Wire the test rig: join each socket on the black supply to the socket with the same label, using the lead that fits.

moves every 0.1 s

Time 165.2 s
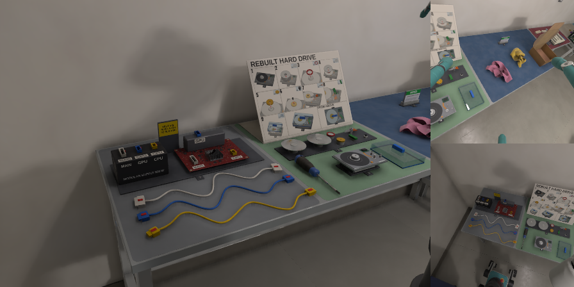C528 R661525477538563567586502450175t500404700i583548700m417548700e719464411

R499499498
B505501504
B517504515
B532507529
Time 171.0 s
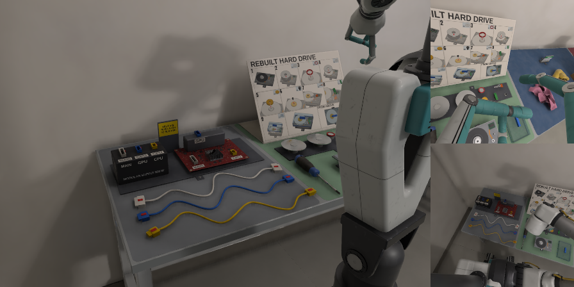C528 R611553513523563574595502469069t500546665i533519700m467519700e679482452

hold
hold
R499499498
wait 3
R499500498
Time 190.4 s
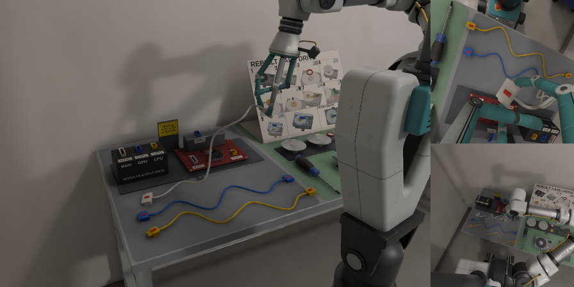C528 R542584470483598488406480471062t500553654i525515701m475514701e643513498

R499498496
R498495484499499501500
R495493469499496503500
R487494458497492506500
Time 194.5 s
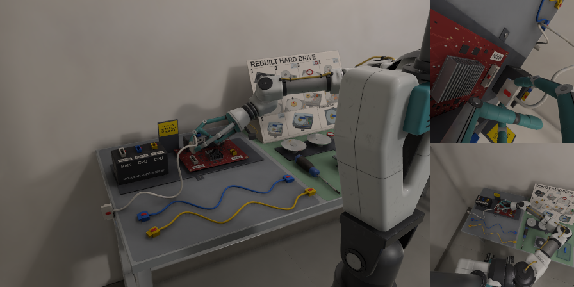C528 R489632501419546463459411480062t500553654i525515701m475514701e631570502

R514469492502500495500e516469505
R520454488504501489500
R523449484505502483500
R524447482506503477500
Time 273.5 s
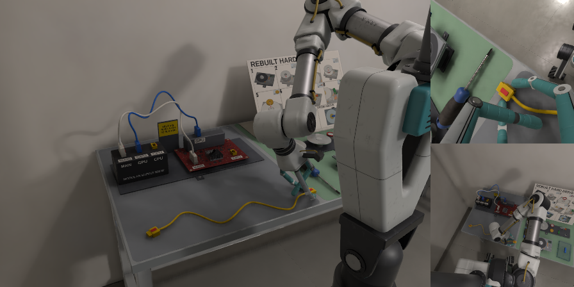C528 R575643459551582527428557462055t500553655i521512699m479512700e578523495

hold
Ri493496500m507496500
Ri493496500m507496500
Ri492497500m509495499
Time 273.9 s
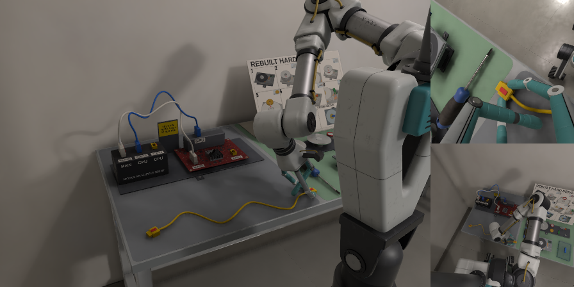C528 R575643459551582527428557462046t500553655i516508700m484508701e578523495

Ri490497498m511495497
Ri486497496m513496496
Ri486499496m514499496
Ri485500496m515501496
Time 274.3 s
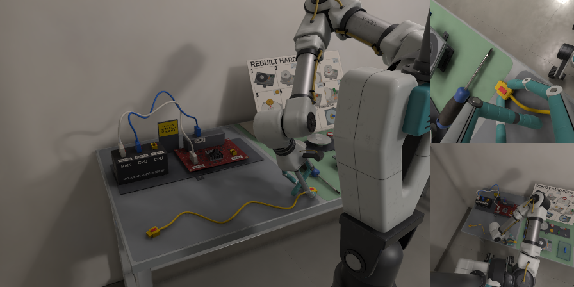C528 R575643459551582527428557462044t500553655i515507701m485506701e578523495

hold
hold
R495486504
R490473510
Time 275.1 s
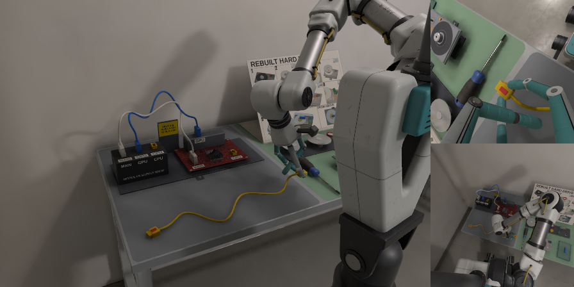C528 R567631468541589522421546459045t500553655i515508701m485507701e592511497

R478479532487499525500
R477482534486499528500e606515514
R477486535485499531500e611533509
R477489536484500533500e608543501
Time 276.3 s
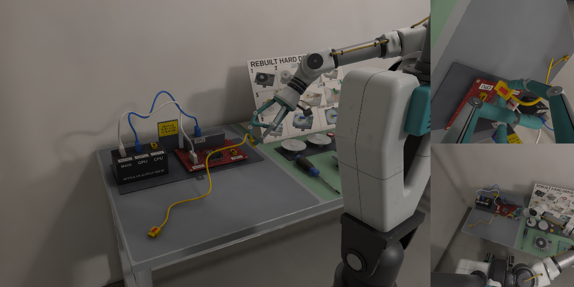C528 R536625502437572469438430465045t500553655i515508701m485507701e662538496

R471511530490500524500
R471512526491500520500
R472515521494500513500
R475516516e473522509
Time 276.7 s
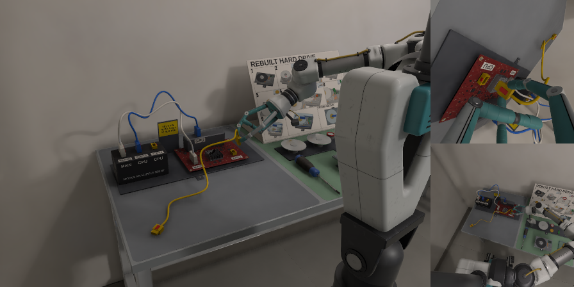C528 R525629511424553463454416472045t500553655i515508701m485507701e656551499

R483511508e479512507
Re490505503
hold
hold
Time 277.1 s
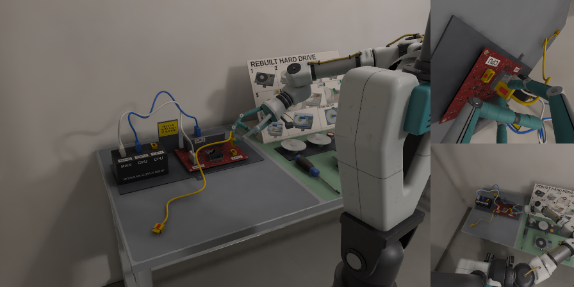C528 R522631513423553463455415473045t500553655i515508701m485507701e651553500

hold
hold
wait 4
R501503499497500502500
R501508500495501504500
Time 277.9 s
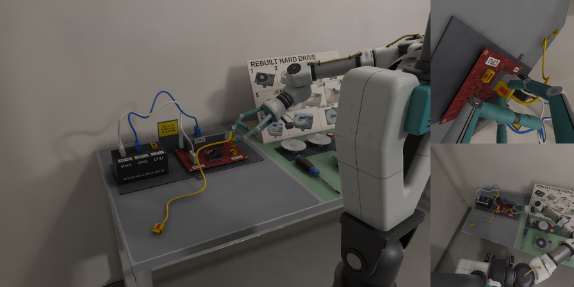C528 R522631513423551462456414474045t500553655i515508701m485507701e651554500

R501512500495501505500e500524497
R501512500496501504500e500523497
R501510499e500520497
R500507499499500501500e500515497
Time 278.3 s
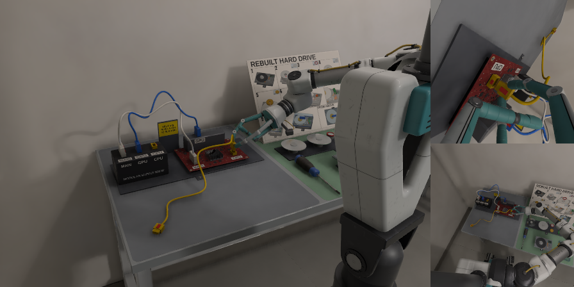C528 R523635513421546461459411478045t500553655i515508701m485507701e651560500

R500505499e499512498
R500503498e500510498
R500503498
hold
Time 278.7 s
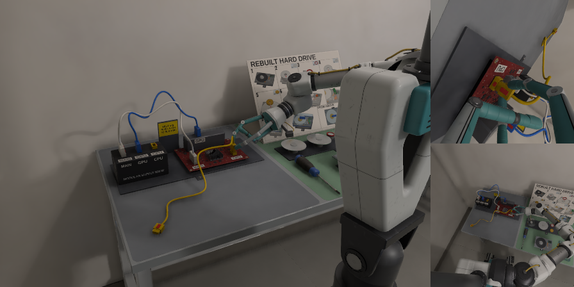C528 R523637513420546460459411478046t500553655i515509701m485509701e651563499

R499502498
R499501498
hold
hold
hold
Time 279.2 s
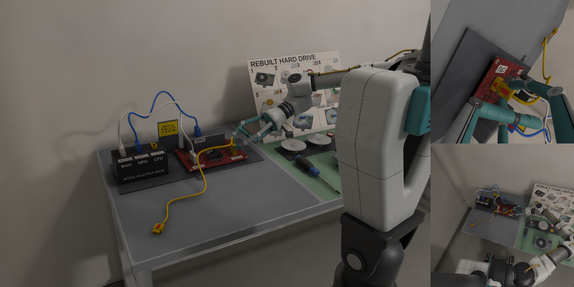C528 R523637513420546460460411478046t500553655i515509701m486510701e651564499

Rt500491510
hold
Rt500491510
Rt500490510
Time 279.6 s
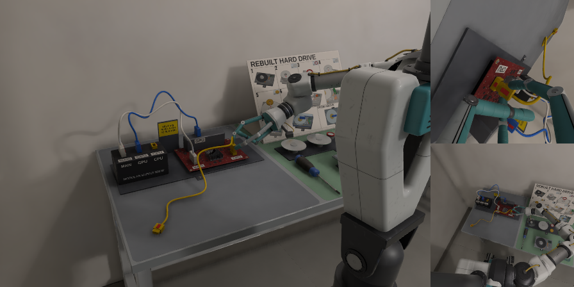C528 R523637513420546460460411478040t500544665i515509701m486510701e651564499

Rt500490509
Rt500490509
Rt500489509
hold
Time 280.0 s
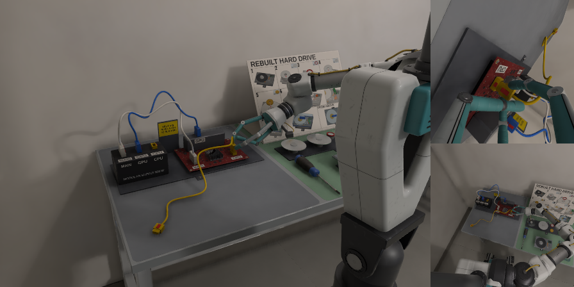C528 R523637513420546460460411478030t500530679i515509701m486510701e651564499

hold
Rt500491507
R499500498501500499500
R499499498503500494500
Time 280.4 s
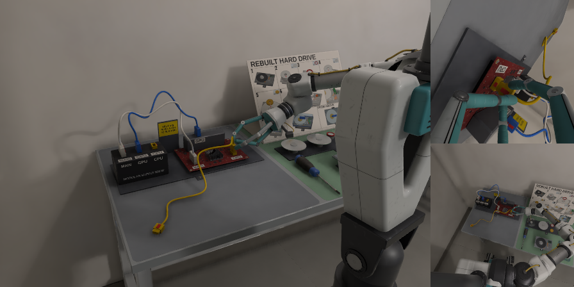C528 R523637513420546461459411478023t500519687i515510701m486510701e651564499

R499497498506500488500
R499495498508500484500
R499494498509501482500
R499495498509501482500e487467508
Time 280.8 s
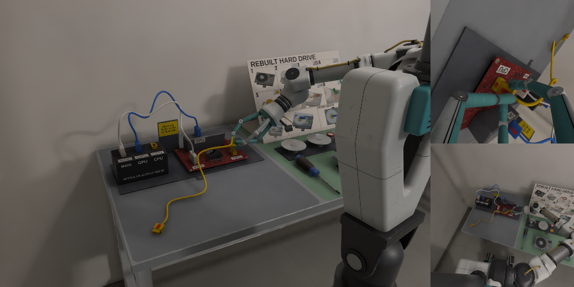C528 R523637513429560465446420472023t500518688i515510701m486511701e650556501

R499495498509501482500e486468507
hold
R501498499504501493500
hold
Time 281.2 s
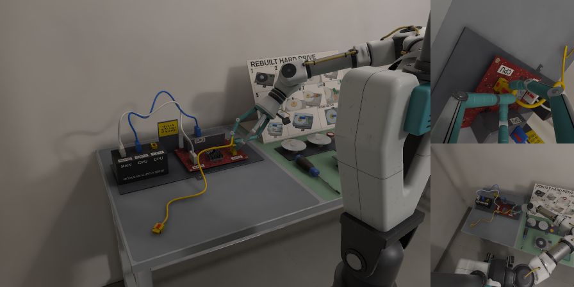C528 R523637513439573470435432467023t500518688i515510701m486511701e646548502

hold
R501500499500500499500
hold
hold
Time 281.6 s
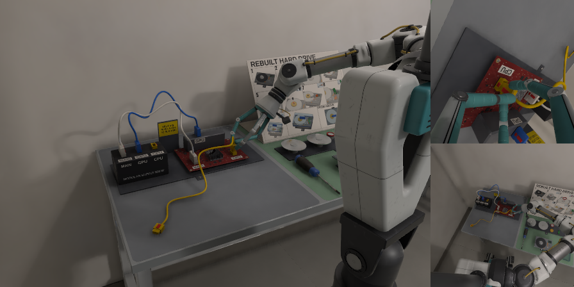C528 R523637513439574471434432467023t500518688i515511702m486511701e646547502

hold
R501502499
R501504499
R501506499
R501508499
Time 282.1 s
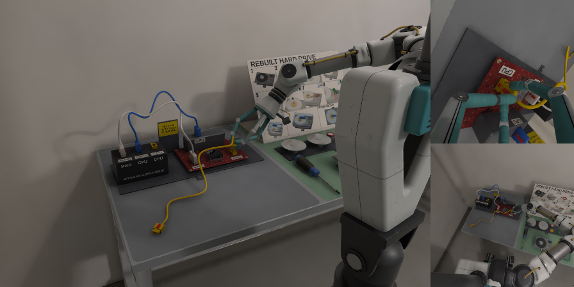C528 R524637513439574471434432467025t500519687i515512702m486512701e646548502

R501509499t500498502
R501510499t500496503
R500511498t500493504i484493495
R500511498t500490505i484492495m514492495
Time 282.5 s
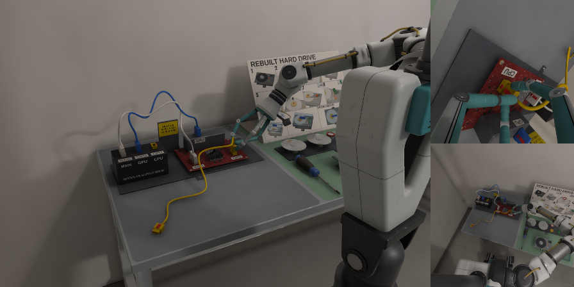C528 R524638514438573471435432467027t500520686i516514702m486514701e646549502

R500511498t500487507i484491495m514492496
Rt500485509i485493496m514493496
hold
hold
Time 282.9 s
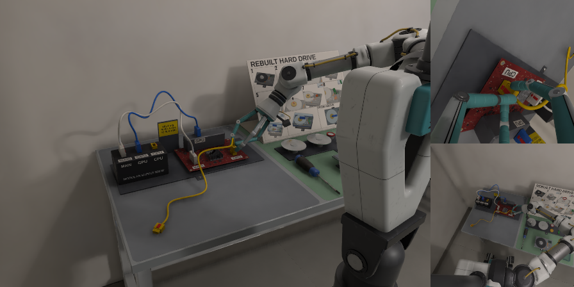C528 R524639514438573471435432467026t500519687i516513702m486513701e646549502

hold
hold
R501504497
R500499497
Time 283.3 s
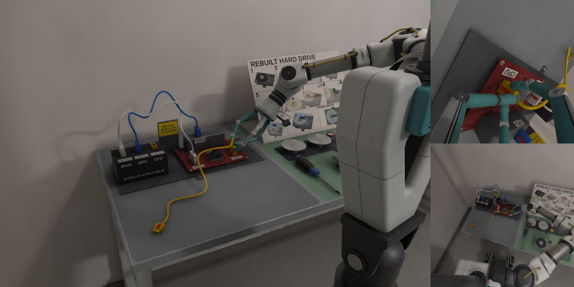C528 R524639514438573471435432467025t500519688i516512702m486512701e646549502

R500496497
R500494497
R501495498
hold
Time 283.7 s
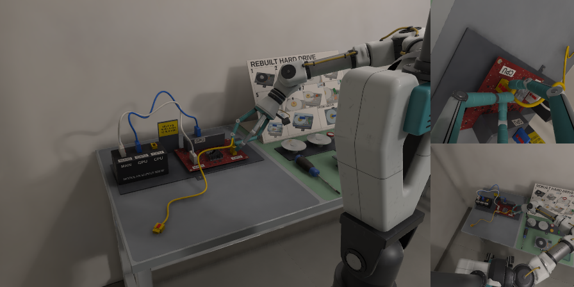C528 R523638514439574470434432467021t500515690i516509702m486509702e646548502

hold
hold
Rt500521486i510506500m490506500
Rt500522485i515509500m485509500
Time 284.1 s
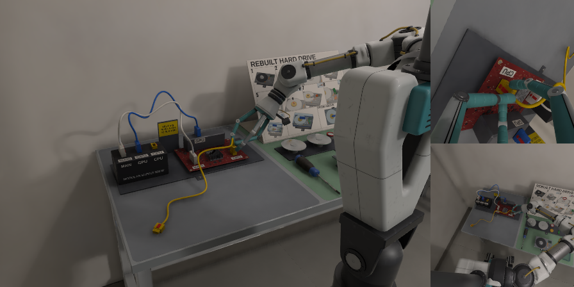C528 R524638513440574471434433467034t500526684i519512702m481512701e646548502

Ri515508499m486508499
Ri504501499m496502499
R499499498i495497499m503497499
Ri494496499m505496499
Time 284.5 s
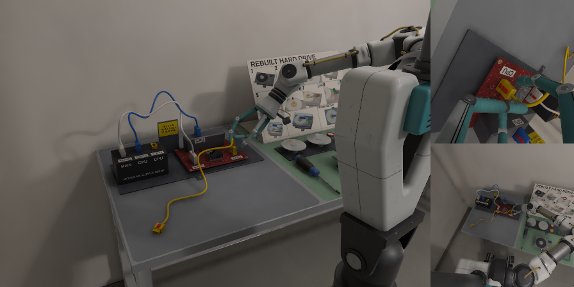C528 R524637514439574471434433467051t500536676i526515701m474515701e647548502

Ri496498499
Ri498499499
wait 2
R508485501e508493498
R517470503e520487494
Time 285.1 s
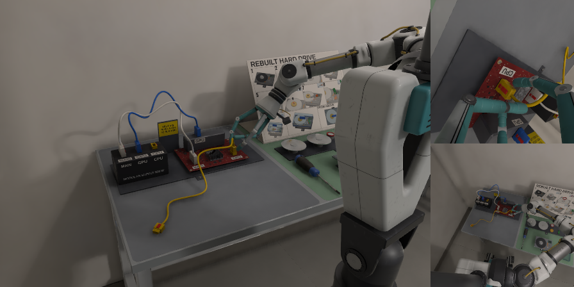C528 R524637514440574471434433467047t500536676i523513700m477514700e647547502

R526454500e532482489
R530446494e536482486
R529445484496503497500
R525448475491508494500
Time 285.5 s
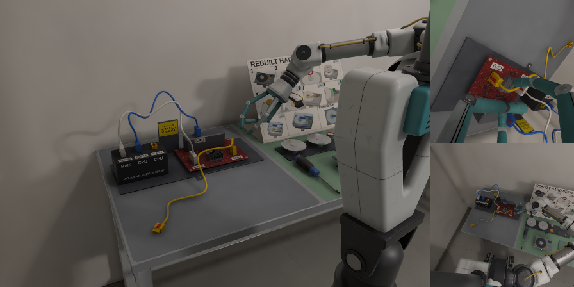C528 R534620513439574471433433468047t500536676i523513700m477514700e659541498

R521453464486513490500
R517456456483516488500
R512461447480520485500e516484489
R505466442478522483500
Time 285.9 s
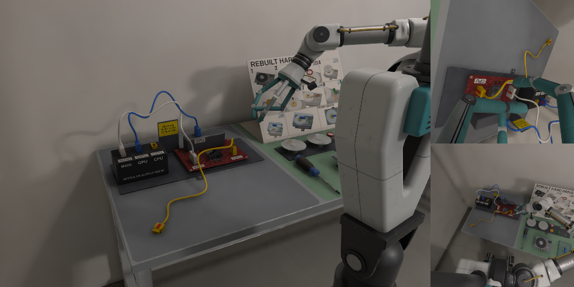C528 R541605499443576468421439493047t500537676i523513700m477514700e667536493

R495473440477525481500
R486479441477526480500
R477485445477527480500e474478510
R470490448477527479500
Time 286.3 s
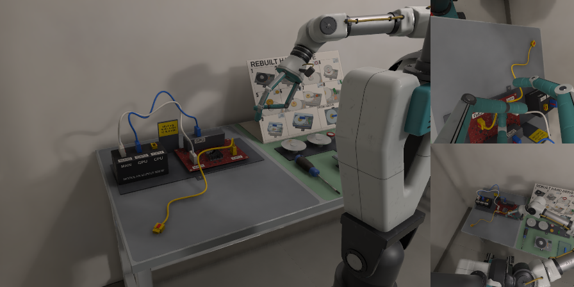C528 R539598481450578464414457528047t500537676i523513700m477514700e663529494

R465496452478527479500
R462500455479528478500
R459503458480528478500e441473512
R457505461481528477500e436473509
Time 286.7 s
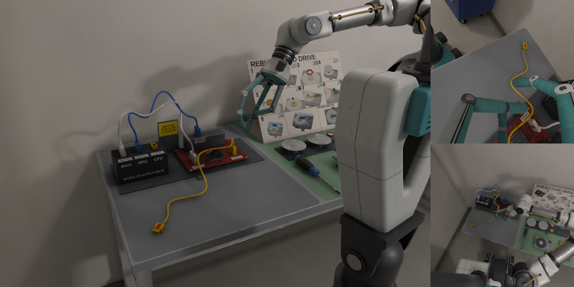C528 R525597463458580458424495565047t500537676i523513700m477514700e645519499

R455507463482528477500e432474505
R453509464483529477500e430478501
R452511465483529476500e427483497
R450514465484529476500e426487493
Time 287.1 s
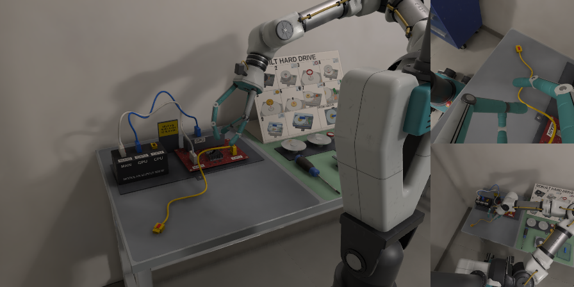C528 R510600451466582453454529584047t500537676i523513700m477514700e619510500

R449518465485529476500e422492488
R448522465487528476500e422497484
R449527465488527477500e424504481
R450531466489525478500e428511479
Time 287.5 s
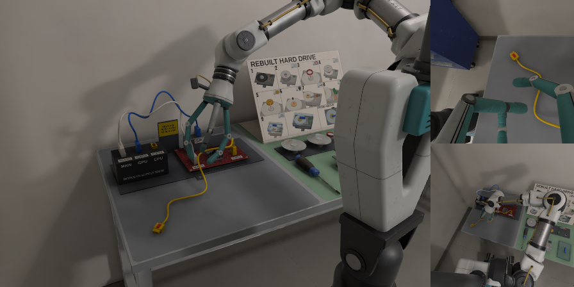C528 R492607439474582449494551586047t500537676i523513700m477514700e591508495

R454535470491522481500
R458538473493518484500e444529483
R464540477496513489500e454538488
R470541481498508493500e463539490
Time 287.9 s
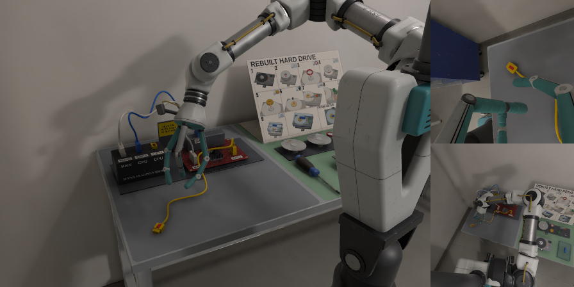C528 R478620430480582446525557578047t500537676i523513700m477514700e570516489

R476539485499504497500e471535491
R481533489e478527492
R488522493
hold
